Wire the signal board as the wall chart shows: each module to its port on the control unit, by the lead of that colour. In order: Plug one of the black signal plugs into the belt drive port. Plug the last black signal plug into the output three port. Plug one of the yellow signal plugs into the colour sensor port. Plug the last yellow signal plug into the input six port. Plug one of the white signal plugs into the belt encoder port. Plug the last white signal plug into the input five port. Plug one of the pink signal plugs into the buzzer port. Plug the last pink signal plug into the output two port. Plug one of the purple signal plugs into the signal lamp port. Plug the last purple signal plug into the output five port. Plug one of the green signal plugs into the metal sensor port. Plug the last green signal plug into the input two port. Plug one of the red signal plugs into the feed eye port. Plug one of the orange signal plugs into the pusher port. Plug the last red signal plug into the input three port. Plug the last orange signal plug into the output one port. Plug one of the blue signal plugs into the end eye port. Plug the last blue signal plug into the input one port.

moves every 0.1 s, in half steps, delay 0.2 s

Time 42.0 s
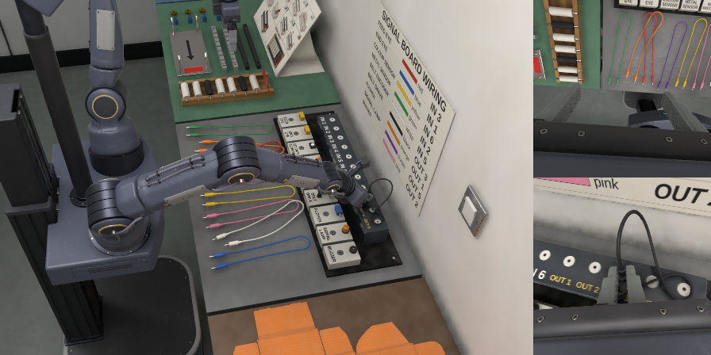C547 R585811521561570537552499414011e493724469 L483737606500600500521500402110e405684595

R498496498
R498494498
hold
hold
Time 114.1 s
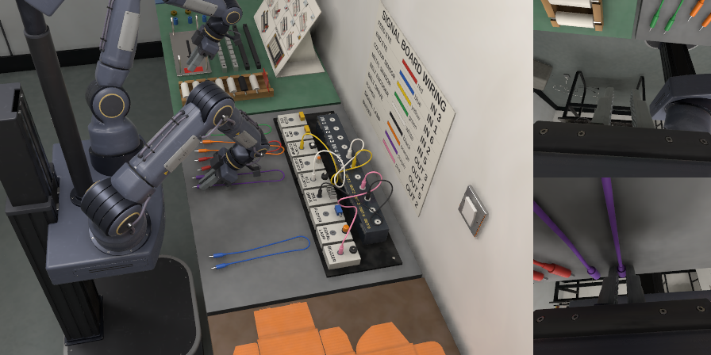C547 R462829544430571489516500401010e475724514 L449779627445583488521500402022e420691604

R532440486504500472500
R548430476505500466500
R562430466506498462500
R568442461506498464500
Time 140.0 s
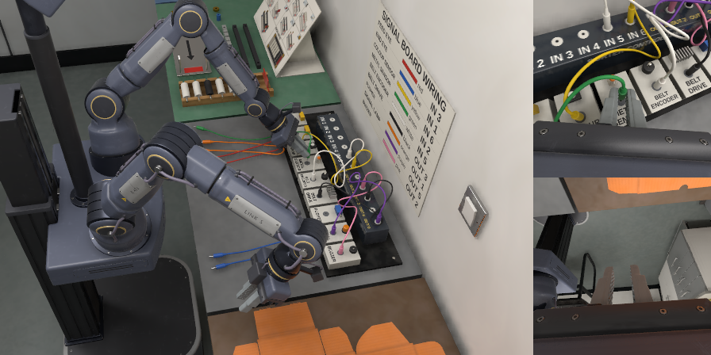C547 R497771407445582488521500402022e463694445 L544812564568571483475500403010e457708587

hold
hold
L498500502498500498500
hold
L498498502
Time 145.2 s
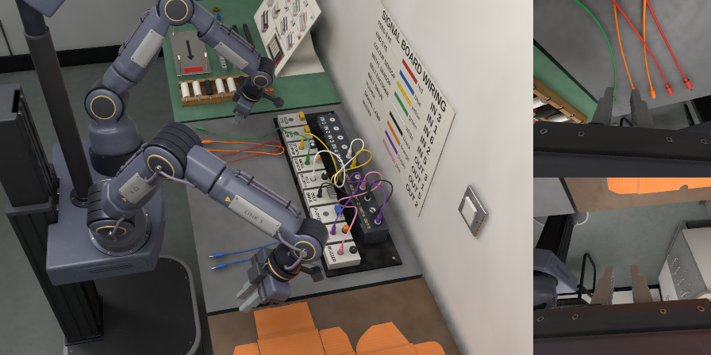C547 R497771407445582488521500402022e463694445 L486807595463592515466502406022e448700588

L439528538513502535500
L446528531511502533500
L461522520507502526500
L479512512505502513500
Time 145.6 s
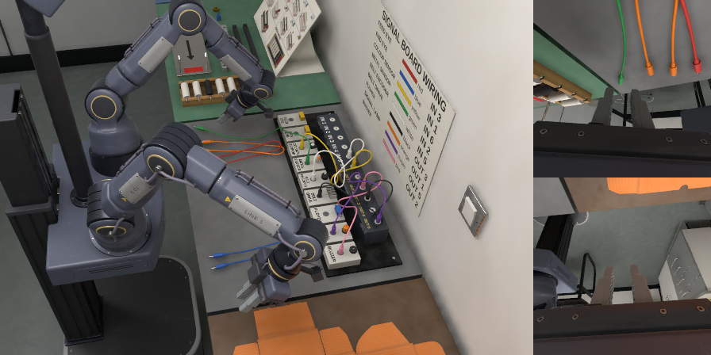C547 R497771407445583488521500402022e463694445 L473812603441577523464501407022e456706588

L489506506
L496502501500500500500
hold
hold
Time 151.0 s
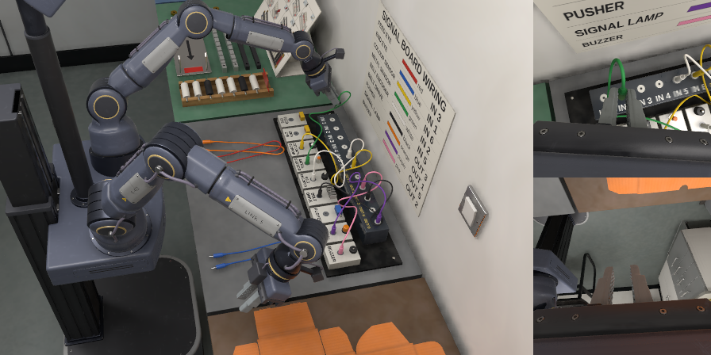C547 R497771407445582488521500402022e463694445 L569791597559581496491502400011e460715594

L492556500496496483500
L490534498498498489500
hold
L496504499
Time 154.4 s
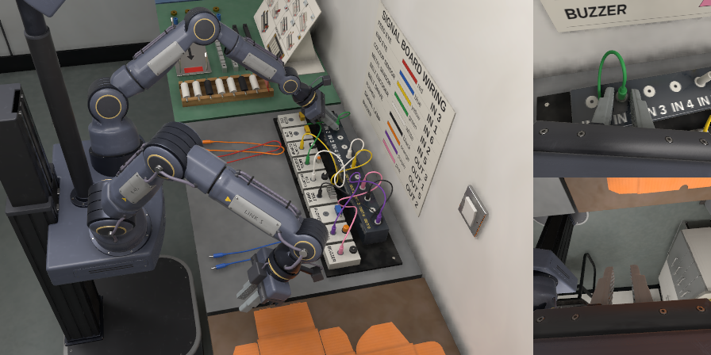C547 R497771407445582488521500402022e463694445 L568810596570571496495499400022e463722599

L431462497497494534500
L419466495496494538500
L416472490496494538500
L412480489496492540500
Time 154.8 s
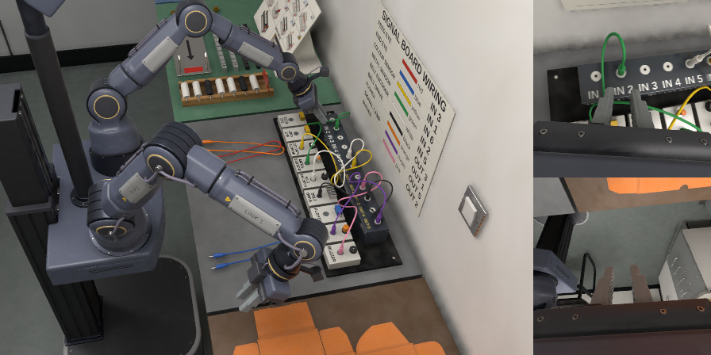C547 R497771407445582488521500402022e463694445 L556802596554584497499497400022e458713594

L413486487494492540500
L413494485494494538500
L411500485496494540500
L410502483496494540500
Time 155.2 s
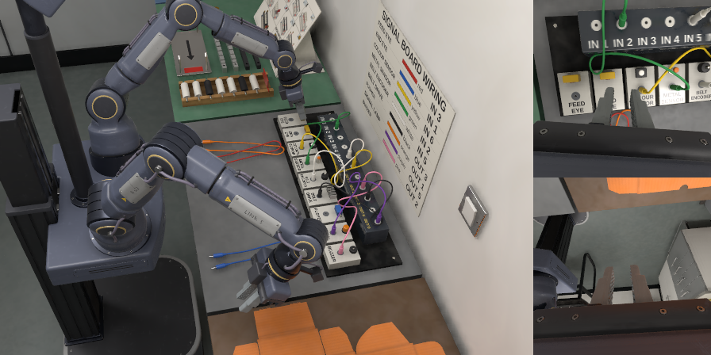C547 R497771407445582488521500402022e463694445 L538799593529596495506493400022e453705591

L412508483496494540500
L414510484496494540500
L414514482496494540500
L416516480494494538500
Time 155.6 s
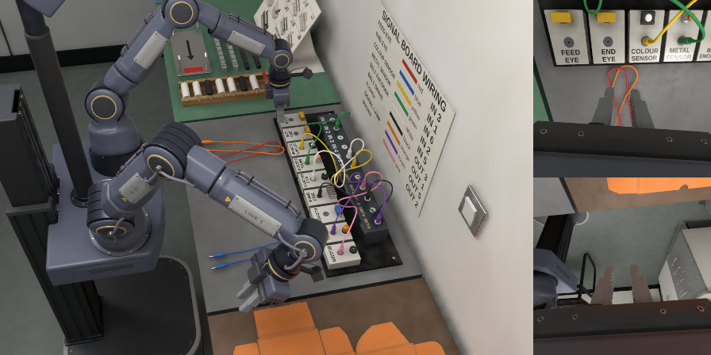C547 R497771407445582488521500402022e463694445 L519800589500600493512493401022e451702589

L416518480494494540500
L416522480496492540500
L420524481496494538500
L420526481496494538500
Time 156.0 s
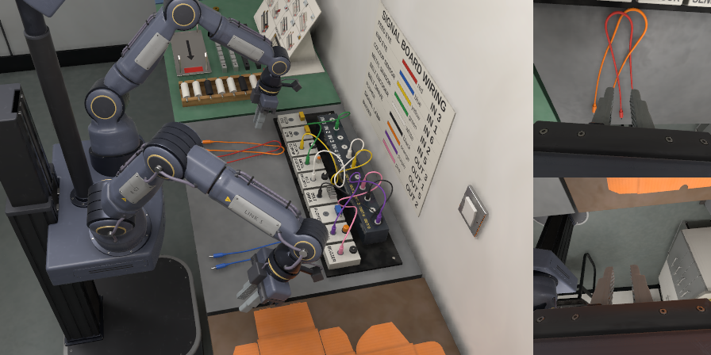C547 R497771407445582488521500402022e463694445 L502803585473596488519493402022e452703588

L420528481494494540500
L425530480494494538500
L428534481496494536500
L442530485498494530500
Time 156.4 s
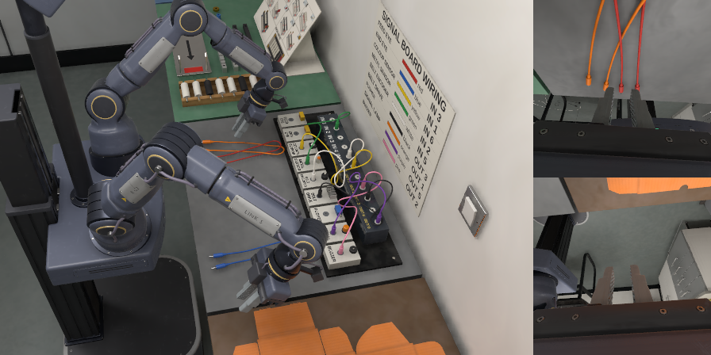C547 R497771407445582488521500402022e463694445 L485809581448584483525496403022e456707588

L457524491497496522500
L477512495497498512500
hold
hold
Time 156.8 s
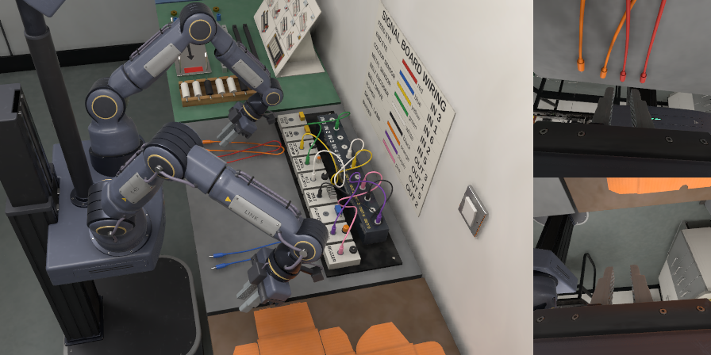C547 R497771407445582488521500402022e463694445 L474816578433571479529500404022e462714588

L481508494
L462518488500498500500
L445532482500496500500
L439544481
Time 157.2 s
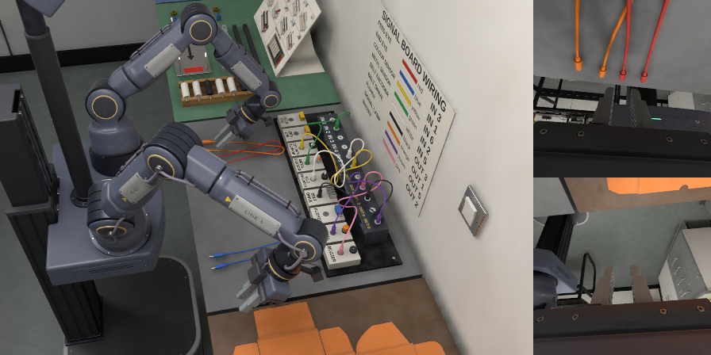C547 R497771407445582488521500402022e463694445 L470817576432571479530500405022e462714588

L452548486500498500500
L473544492
L488530497
L496516499
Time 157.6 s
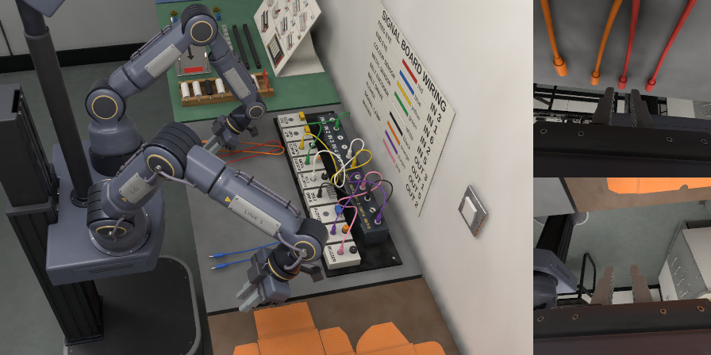C547 R497771407445582488521500402022e463694445 L461826573433570478531500405022e463715589

hold
hold
L498500500500500498478
hold
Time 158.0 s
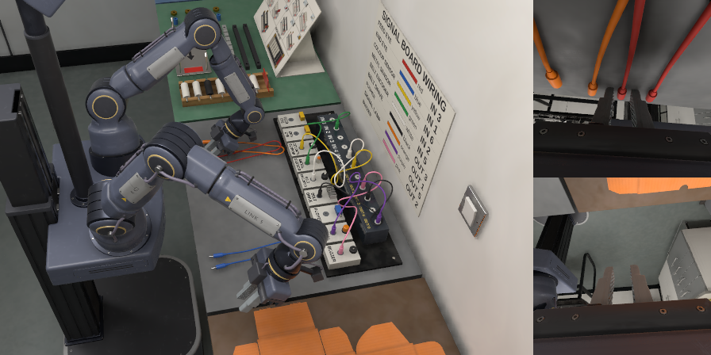C547 R497771407445582488521500402022e463694445 L461829573433570478531500405022e465718589

hold
hold
hold
hold
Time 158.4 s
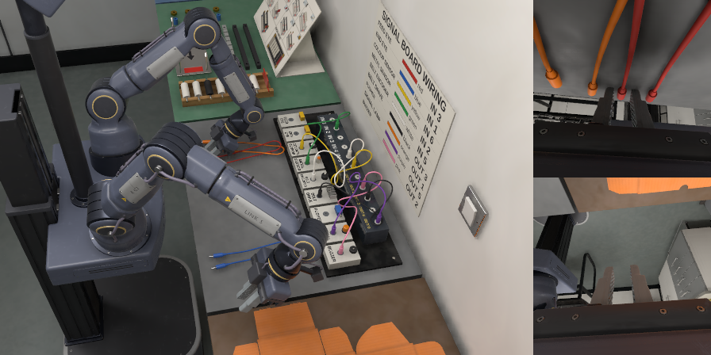C547 R497771407445582488521500402022e463694445 L461829573433571478531500405017e464718589

hold
hold
L502484502502500492500
L507466506503500484500
L518448512505502475500
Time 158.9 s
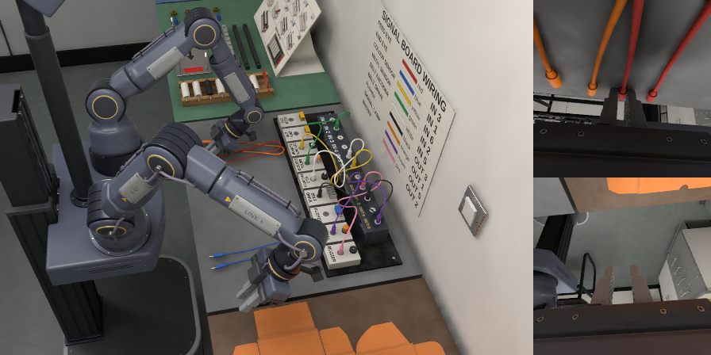C547 R497771407445582488521500402022e463694445 L461829573433571478531500405011e464718589

L529436516509506467500
L538436522510508463500
L546442526508508465500
L551450531508508465500
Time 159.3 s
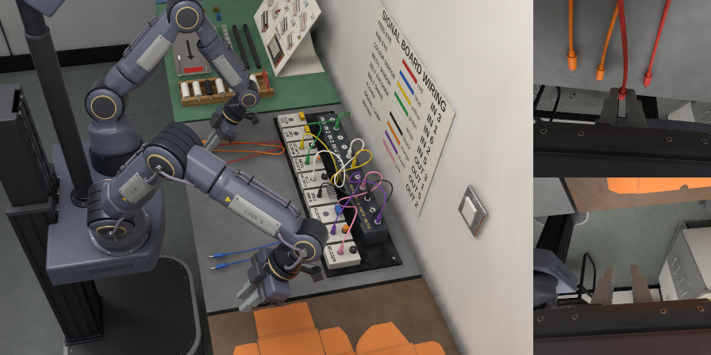C547 R497771407445582488521500402022e463694445 L466818575449584484529499404011e454705588

L554456534508510465500
L556464536508510465500
L560468537506510464500
L561472540506510464500
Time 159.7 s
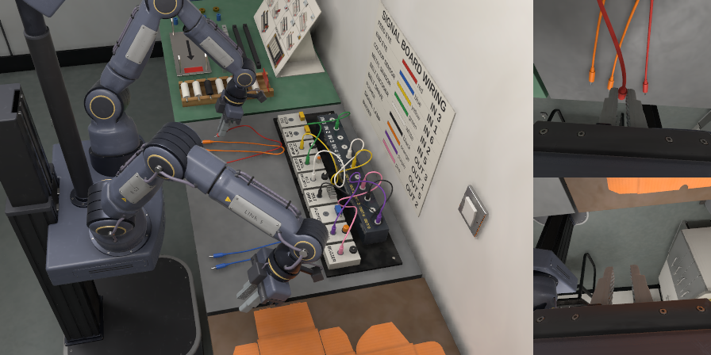C547 R497771407445582488521500402022e463694445 L479807583475596492521497402011e439693589

L563476540506512462500
L563482540506512464500
L565486542504510464500
L566490543504508462500
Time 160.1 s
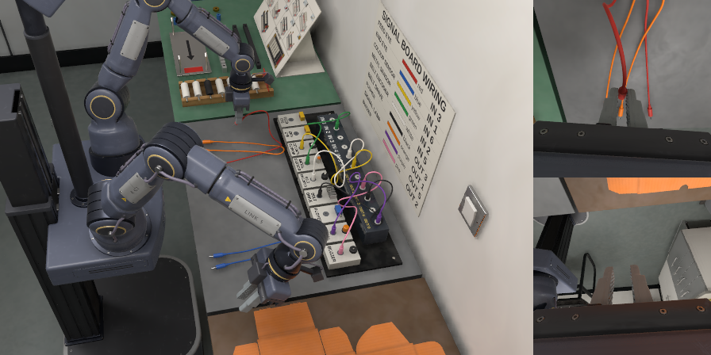C547 R497771407445582488521500402022e463694445 L491802590498600496512497401011e434691590

L566494543504506462500
L566498543504504464500
L568502545504502462500
L568508543504498462500
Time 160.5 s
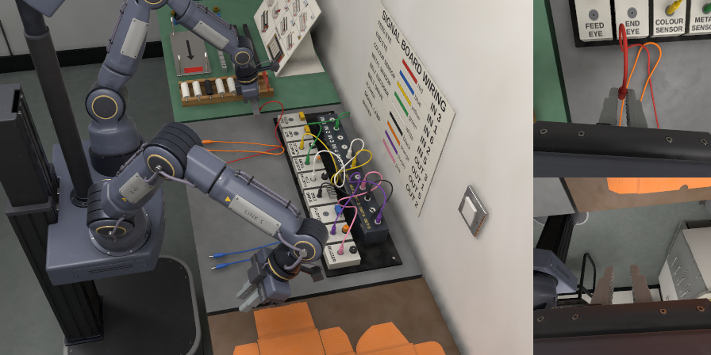C547 R497771407445582488521500402022e463694445 L506800599524597499506497400011e432692594

L567514541504496462500
L565522539504492462500
L560530535504488464500
L551536527505486466500
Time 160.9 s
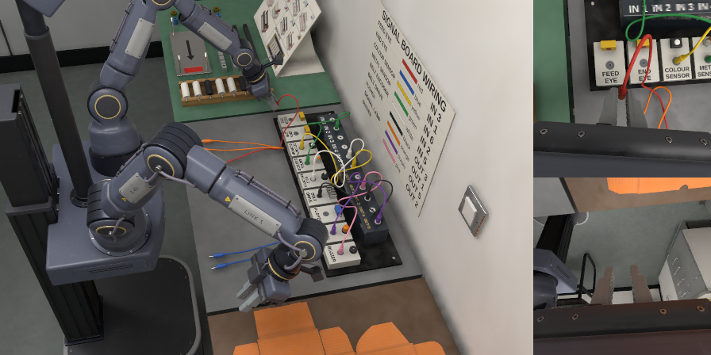C547 R497771407445582488521500402022e463694445 L521803609549587502507499400011e435696600

L541538521504486472500
L526530512504490480500
L513522507503494486500
hold
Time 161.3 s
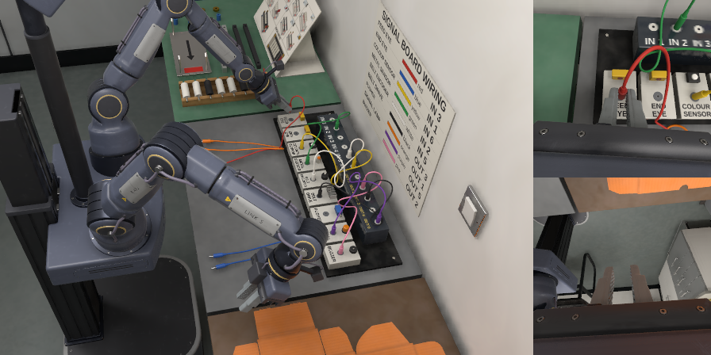C547 R497771407445582488521500402022e463694445 L531810615567574510516499401011e444704602

L498502500500498498500
hold
hold
L498510498
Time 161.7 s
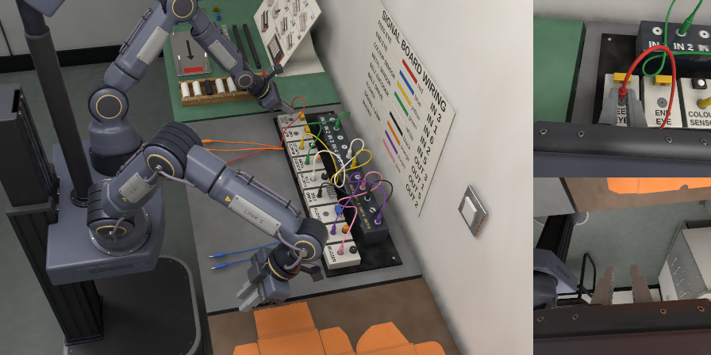C547 R497771407445582488521500402022e463694445 L532812615570571513518500402011e447706602

L499520496
L498522498
L498516500
L498508500
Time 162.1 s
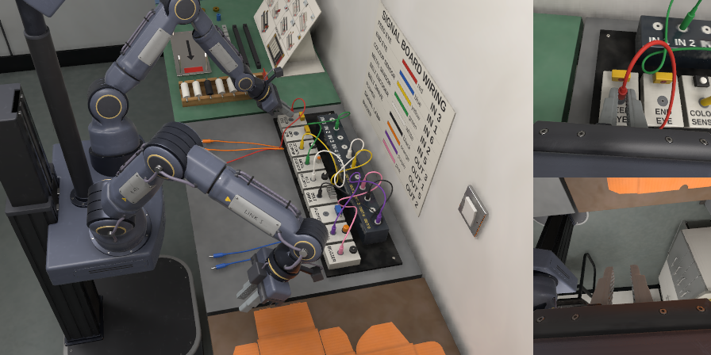C547 R497771407445582488521500402022e463694445 L533815614570571513518500402011e449707602

hold
hold
L498510498
L498520498
L498522498
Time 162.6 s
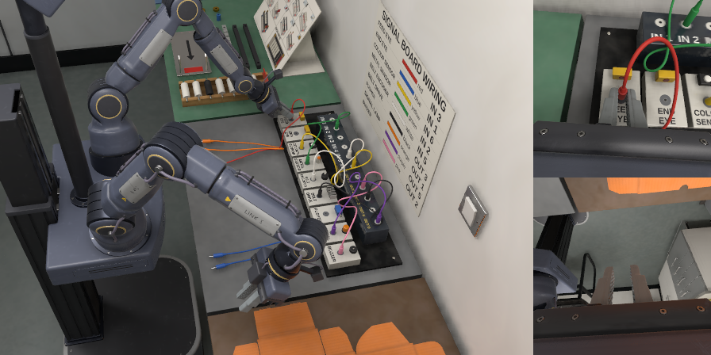C547 R497771407445582488521500402022e463694445 L533817615570570513518500402011e450709602

L498522498
hold
hold
L498506498
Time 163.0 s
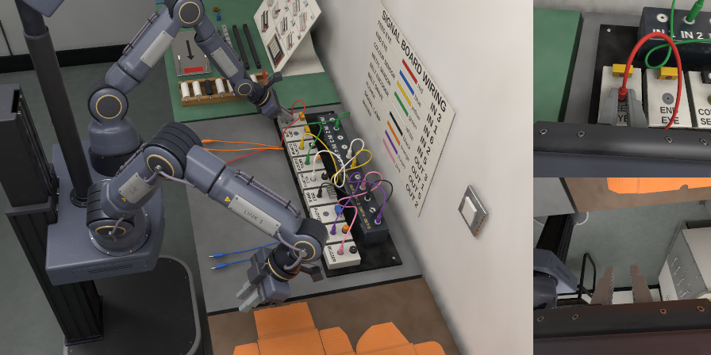C547 R497771407445582488521500402022e463694445 L533819615571570513518500402011e452711603

L498498498
L498496498
hold
hold
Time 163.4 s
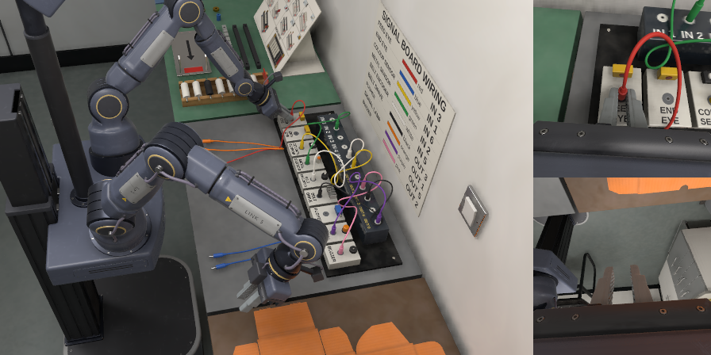C547 R497771408445582488521500402022e463695445 L533819615570570513518500402011e451710603

hold
L498496498498500500515
L498496498498500500511
hold
hold
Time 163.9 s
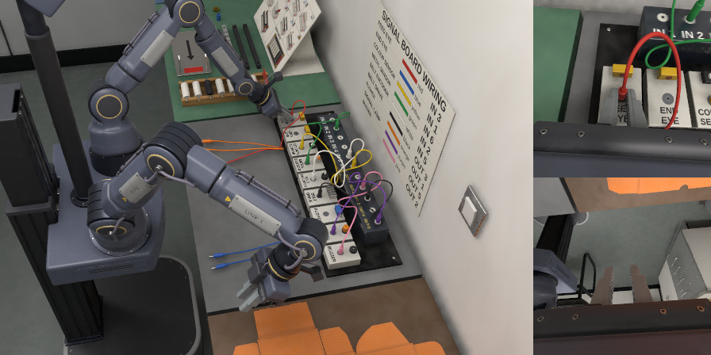C547 R497771408445582488521500402022e463694445 L533819615569571513518500402011e451710602

L496498501
L488490499500502508500
L478482497499502516500
L465470492497502526500
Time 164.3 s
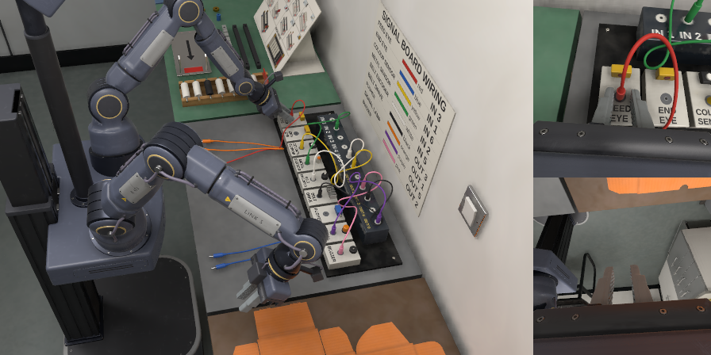C547 R497771407445582488521500402022e463694445 L533819614570571513518499402022e451710603

L453464488495502534500
L450462485496502538500
L448466483496502540500
L447472478496502540500
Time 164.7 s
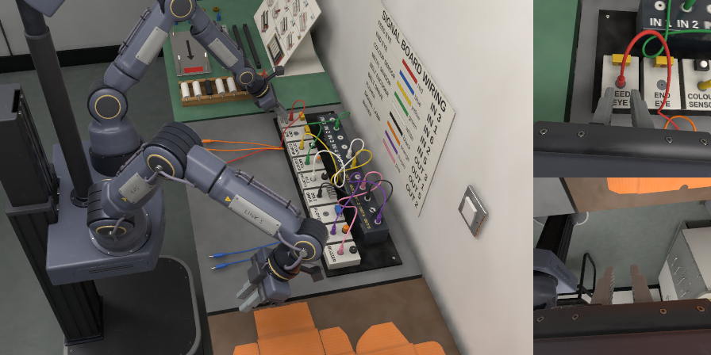C547 R497771407445582488521500402022e463694445 L526813613556582510517500401022e446703598

L444474476496500540500
L444480474496502540500
L444484474494502538500
L445488472494502538500
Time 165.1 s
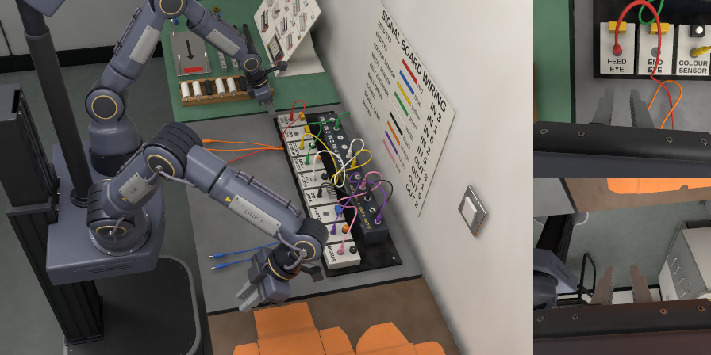C547 R497771407445582488521500402022e463694445 L515807608530595506515502401022e442696591

L445494472496502538500
L445500470496502540500
L444502467496502540500
L448504466494502538500
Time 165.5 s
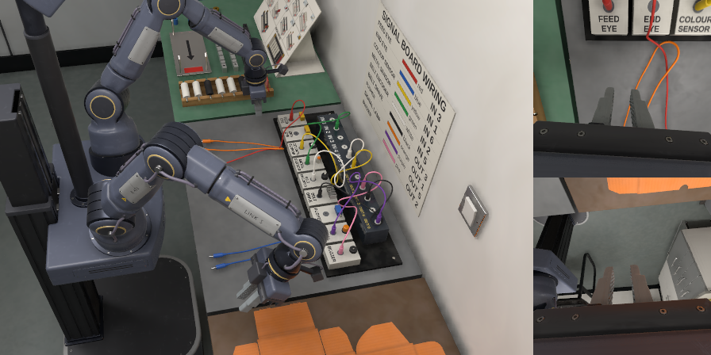C547 R497771407445582488521500402022e463694445 L503804602503600502513502401022e442695588

L448508466494502540500
L449514469496502540500
L449518469496502538500e543530479
L451520469494502538500
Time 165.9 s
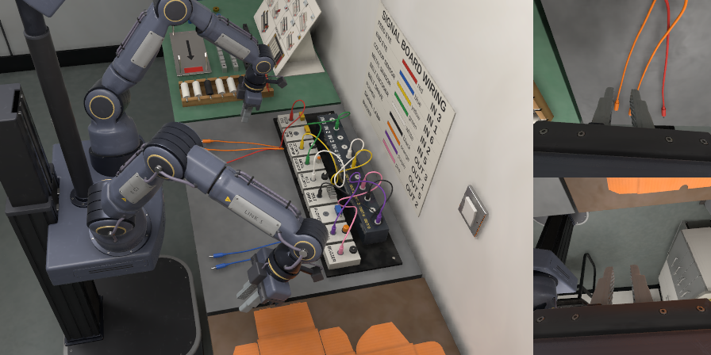C547 R497771407445582488521500402022e463694445 L492805595474597499511501401022e448698585

L451522471494502538500
L450526475496502538500
L453528480496502538500
L464524486496502530500
